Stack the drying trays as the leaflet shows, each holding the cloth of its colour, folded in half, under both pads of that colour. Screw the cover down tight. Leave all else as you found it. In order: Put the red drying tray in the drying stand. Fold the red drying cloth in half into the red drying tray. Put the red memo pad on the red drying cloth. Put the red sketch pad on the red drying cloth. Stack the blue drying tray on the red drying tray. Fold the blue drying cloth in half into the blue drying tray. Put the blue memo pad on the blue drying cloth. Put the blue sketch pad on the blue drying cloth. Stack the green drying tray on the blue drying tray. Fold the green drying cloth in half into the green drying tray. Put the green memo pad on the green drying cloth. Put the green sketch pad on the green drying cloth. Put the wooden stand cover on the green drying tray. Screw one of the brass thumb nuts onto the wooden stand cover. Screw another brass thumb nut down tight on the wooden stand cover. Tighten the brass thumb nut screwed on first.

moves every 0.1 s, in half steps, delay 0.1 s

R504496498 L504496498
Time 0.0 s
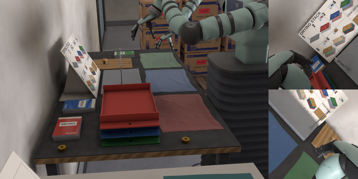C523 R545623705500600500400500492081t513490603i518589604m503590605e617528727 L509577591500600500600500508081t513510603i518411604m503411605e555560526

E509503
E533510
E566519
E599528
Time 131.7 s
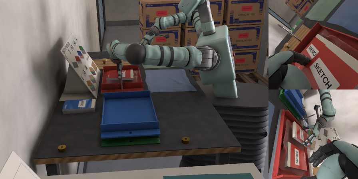C523 R510617686458590497447473419030t512518604i518561605m503561605e600579747 L475638630500600500504500400081t513514602i518406602m504406604e501582540

L502498499
L499500498
L499502498497500499500
L499506498496500500500
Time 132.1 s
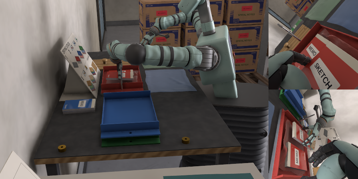C523 R510617686458590497447473419030t512518604i518561605m503561605e600579747 L474639630500600499504499400081t513514602i518406602m504407603e501583541

L500506500496502500500
L500506500496502500500
L499508498496500500500
L499508498
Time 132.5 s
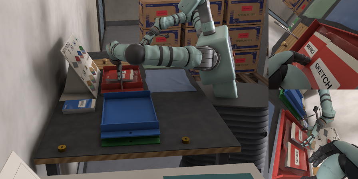C523 R510617686458590497447473419030t512518604i518561605m503561605e600579747 L474641631500600496503496400081t513514602i518406602m504407603e500583543

L502508499
L503508498
L503506498
L502506499
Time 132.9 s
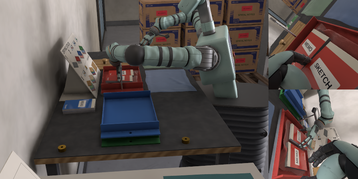C523 R510617686458590497447473419030t512518604i518561605m503561605e600579747 L474644630500600495503495400081t513514602i518406602m504407603e500585543

L502508499
L502508499
L502506499
L502506499
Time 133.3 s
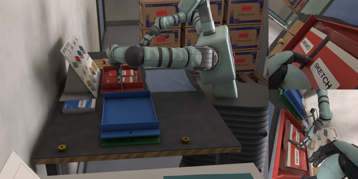C523 R510617686458590497447473420030t512518604i518561605m503561605e600579747 L474646631500600495503495400081t513514602i518406602m504407603e500586543

L502496499t500475504i499525506m499514503
hold
hold
hold
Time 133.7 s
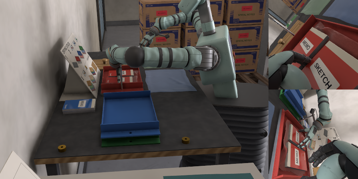C523 R510617686458591497447473420030t512518604i518561605m503561605e600579747 L473646631500600495503495400081t513515602i518406602m504407604e500586543

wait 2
Lt500475504
L503498498t500480504i499520505m500510501
Lt500492502i499508502m500503499
Lt500502498i500499498m500496497
Lt499504498i500497498m500496497
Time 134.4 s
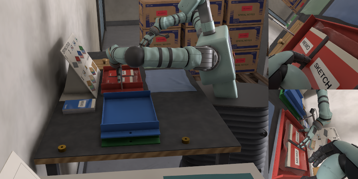C523 R510617686458591497447473419030t512518604i518561605m503561605e600579747 L474646631500600495503495400081t514515601i518405601m503406603e500586543

L502496499t499503497i500498498m500496497
Lm500498499
Lt500500499
hold
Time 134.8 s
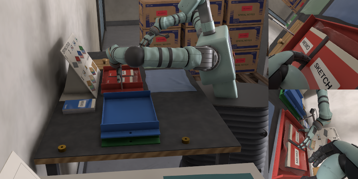C523 R510617686458590497447473419030t512518604i518561605m503561605e600579747 L474646631500600495503495400081t513518599i518403599m503403601e500586543

Lt501500501
Lt500500501i500500501
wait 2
L502494499
L502488499
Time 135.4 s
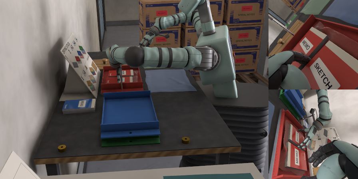C523 R510617686458590497447473419030t512518604i518561605m503561605e600579747 L474646631500600495503495400081t513518599i518403600m503403601e500586543

L502482499
L503476498
L502470496
L501464497t500499500i500501500m500501501
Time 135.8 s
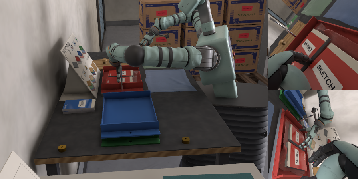C523 R510617686458590497447473419030t512518604i518561605m503561605e600579747 L474642631500600495503495400081t513518599i518403600m503402601e500584543

L502458499
L504452500i500502500m500501500
L506442498i500501500m500501500
L506436498t500498501i500502501m500502501
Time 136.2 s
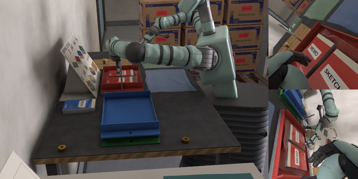C523 R510617686458590497447473420030t512518604i518561605m503561605e600579747 L474633631500600495503495400081t513517599i518405600m503404601e501579542

L509432496i499500500m500501500
L513432491501500502500t500492503i500504502m500503501e511464495
L521438481502498506500t500497502i500502502m500503502
L530444473502498511500i501500500m500501500
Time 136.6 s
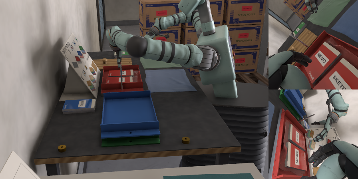C523 R510617686458590497447473420030t512518604i518561605m503561605e600579747 L476618630498600496504496400081t512513601i518407602m503406602e504571539

L543450463503498515500t500491502i500506502m500504501
L547456455504498517500t500498501i500503502m500503502
L546462456503498515500t500495501i500504502m500502501
L542468461501498513500t500504500i500499500m500499501
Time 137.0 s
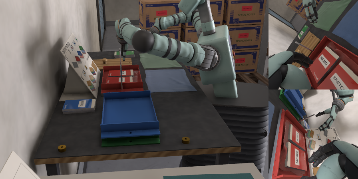C523 R510617686458590497447473419030t512518604i518561605m503561605e600579747 L485608621487599498506499400081t512509603i518410604m504409604e512565528

L531478471502498511500t500499500i500502500m500501500
L520486483502498506500t500488503i500508503m500506502
L509492492t500501500i500499500m500501501
hold
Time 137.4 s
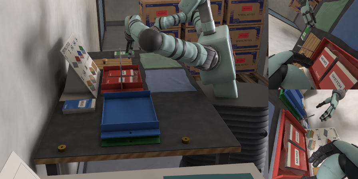C523 R510617686458590497447473419030t512518604i518561605m503561605e600579747 L490604616480598499508500400077t512504605i518415605m504412605e516564522

Li500496499
hold
hold
hold
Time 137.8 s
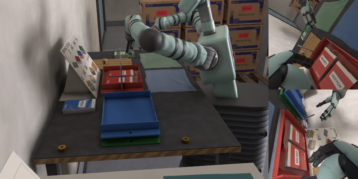C523 R510617686458590497447473419030t512518604i518561605m503561605e600579747 L490604616480598499508500400081t512510603i518411604m504410605e516564522

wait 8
Le489520502
Le479542504
L502498499e473556506
Le473556506
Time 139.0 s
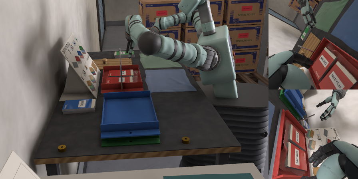C523 R510617686458590497447473419030t512518604i518561605m503561605e600579747 L490604616480598499507500400081t512510603i518411604m504410605e512571523

Le474562512
Le474566515
Le475566521
Le476570525
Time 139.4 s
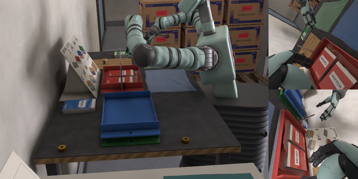C523 R510617686458590497447473419030t512518604i518561605m503561605e600579747 L490604616480598499508500400081t512510603i518411604m504410605e507585525

Le480562527
hold
hold
L503496498
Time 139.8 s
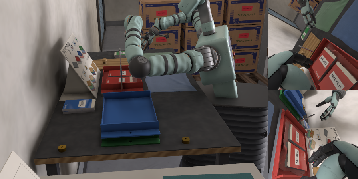C523 R510617686458591497447473419030t512518604i518561605m503561605e600579747 L490604616480598499508500400081t512510603i518411604m504410605e505592528

hold
Rt500498500i500501500m500501500 Li500502501m500501500
R500498493500498500500 L503496491499500503500t500498501i500504501
R501496483503496501500i500502500m500501500 L505496478t501500500i500503501
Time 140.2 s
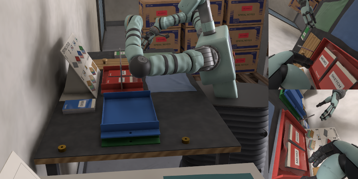C523 R510617685458591497448473419031t512518604i518561605m503562605e600579747 L490604616480598499508500400081t512510603i518412605m504411605e505592527

R500494467506492501500t500498500i500502500m500502500 L509498459500500504500t500499501
R498494449506488501500 L513498439499500506500t500491502i500506501m500504500
R498494435508482502500t500498500i500502500m500502500 L515496419500500507500t500496501i500504500m500503500
R497494426510480501500 L516496407498500508500t500496500i500503500m500505500
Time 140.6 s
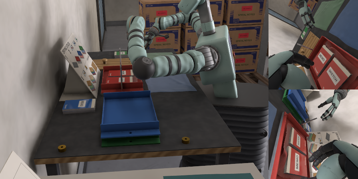C523 R509617677457590497454475415035t512516604i518563605m503563605e591581747 L492604605476597498508500400077t513505605i518418606m504413605e513591515

R497492421510480501500t501498500i500502500m500502500 L516498399498500508500t500498500i500501500m500505500e585490410
R497492421509478503500 L518500398499500510500t500497500i500502500e601482414
R496494427508480502500 L517500408498500508500t500496500i500504500m500505500e606474427
R498496435507484500500 L515500424497502507500t500499500i500499500m500501500e574506452
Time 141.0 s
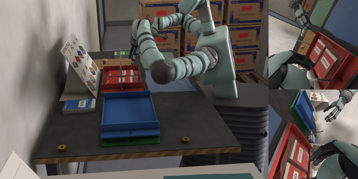C523 R508616660457590497469482407039t513514604i518565605m503565605e574582742 L495604584468595498508501400070t513502605i518420606m504418605e535587496

R499498439507486503500 L512502430497502507500t500493501i500503501m500503500e540556470
R497498428507484503500 L509506418499500506500t500498500i500503500m500504500e533590477
R496500412508482502500 L509510404499498506500t500498499i500502499m500505500e539602480
R497500402508482502500 L509512396499498506500t500500499i500500499m500505500
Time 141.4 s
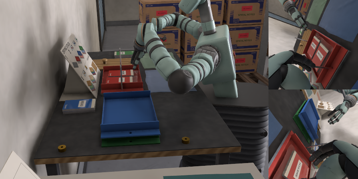C523 R507616645456590497481487403039t513514604i518565605m503566605e558582732 L497605567464593498506500400061t513497605i518424606m504423605e544605490

R498500401507484503500 L511512398497498507500t500497500i500503500m500505500
R499500403507484503500 L512514400497500507500t500495500i500505500m500505500
R500500405507484503500 L510514401497500507500m500505500
R499502403508484502500 L508514402499498506500t500496500i500504500m500504500
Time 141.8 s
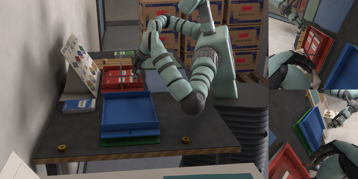C523 R506617622455589497493494400039t513514604i518565605m503566605e543580715 L499609545459591498506501400053t513494605i518427605m504429605e556620488

R497504402508484502500 L508516402498498504500t500496500i500505500m500503500e543540501
R495506403506486501500 L508518402498498504500t500499500i500501500m500501500e538536504
R493508404503488501500 L509522406498498504500t500492499i500505499m500503499e537528502
R490512407501492502500 L511526410t500497500i500503500m500502500e534522502
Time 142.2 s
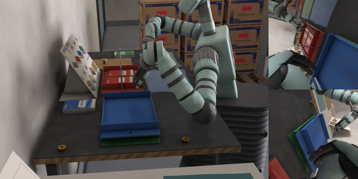C523 R505619600455590498505500400039t513514604i518565605m503566605e533579693 L500613523455589497507501400046t513490605i518431605m504432605e566627489

R487516409 L510530413498500501500t500494500i500505500m500503500e528520503
R485516407 L509532414t499500500i500501500m500501500e532510501
R484518408 L510534415t500501500e536498496
R485516417 L511530424i500499500e528496496
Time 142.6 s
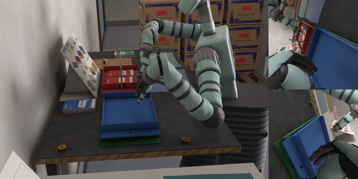C523 R501623579455590498507501400039t513514604i518565605m503566605e530582672 L502620504454589497506500400038t513486604i518435605m504435605e574629489

R489514431 L508526435t500501500e521494496
R490508452 L506518453e514492496
R493504471 L505510471
R499500487 L506502487
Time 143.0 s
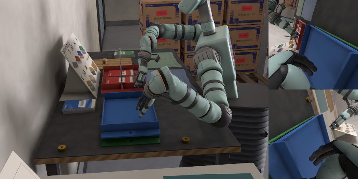C523 R499626565455589497507501400039t513514604i518565605m503566605e530585660 L503626491454589497507500400040t513487604i518434605m504435605e577628488

L503498498
hold
hold
hold
hold
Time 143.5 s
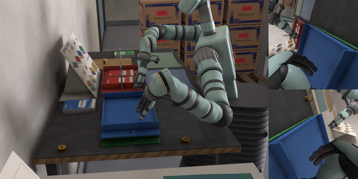C523 R499627564455589497507500400039t513514604i518565605m503566605e530585659 L504626490454589497507500400040t513487604i518434605m504435605e577628488

R501496502
R501494502 L502496503
hold
L504496502
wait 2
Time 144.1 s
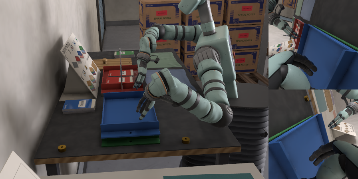C523 R498626564455589497507500400039t513514604i518565605m503566605e530585659 L504626490454589497507500400040t513487604i518434605m504435605e577628488

Le503494498
Le518476491
Le529462486
Le531452485
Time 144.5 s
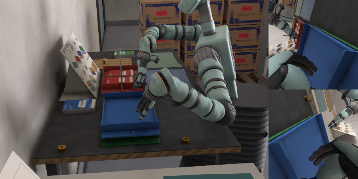C523 R498626564455589497507500400039t513514604i518565605m503566605e530585659 L504626490454589497507500400040t513487604i518434605m504435605e581623486

Le527452487
Le519466493
hold
hold
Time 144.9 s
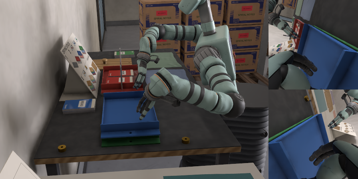C523 R498626564455589497507500400039t513514604i518565605m503566605e531585659 L504626490454589497507500400040t513487604i518434605m504435605e586616484

hold
hold
R501500502t500502500i500498500m500498500 L501502502t500498500i500502500m500502500
R498506501t500505500i500497500m500499500 L497508502t500495500i500503500m500501500
R494516502t500502500i500498500m500498500 L494514502t500498500i500502500m500502500
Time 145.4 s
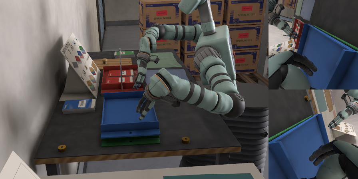C523 R498627564455589497507500400037t513515604i518564605m503565605e530586659 L503627490454589497507500400038t513486604i518435605m504435605e586617484

R491524504t500504500i500495500m500495500 L491520501t500496500i500505500m500504500
R488526503 L488526500t500496500m500504500
R487528501501500502500t500503500i500496500m500495500 L487526501i500505500m500504500
R489526502t500501500m500499500 L488526500i500502500m500501500
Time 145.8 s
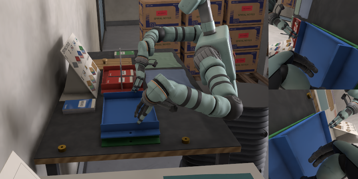C523 R495633564455589497507500400029t513519604i518559605m503560605e530590658 L500633490454589497507500400029t513482604i518440605m504439605e584620485

R491522501t500510498i500493498m500497499 L491524501t500490498i500506499m500503499
R494518502t499500500i500499500m500500501 L494518502500498500500t500499500i500501500m499500500
R497510502t500506499i500495499m500497500 L496510500t500493499i500505499m500503500
R499502503t500497501i500503501m500500501 L498502501500500500500t500503501i500498501m500501501
